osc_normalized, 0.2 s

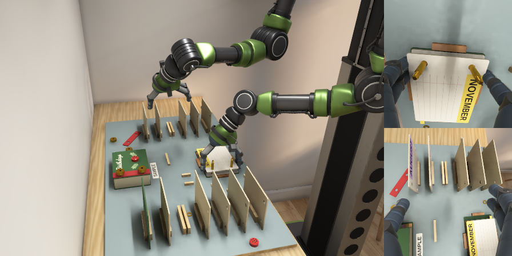R 561 -166 1024, -16 -57 -81, -98 0 20, 120, tips 0 -69 145, 12 68 146, -12 68 147. L 421 15 855, 1 -2 -100, 100 0 1, 104, tips 0 60 146, 12 -61 147, -12 -61 147. Base. Camera 726 867 1484, -21 -85 -48, -97 23 1

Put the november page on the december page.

[0.000, 0.000, 0.000, 0.000, 0.000, 0.000, -0.90, 0.000, 0.000, 0.000, 0.000, 0.000, 0.000, 0.000, 0.000, 0.000, 0.001, 0.004, -0.013, 0.000, 0.000, 0.000, -0.45, 0.000, 0.082, -0.007, 0.000, -0.068, -0.006, 0.000, -0.069, -0.006, 0.000, 0.000, 0.000]
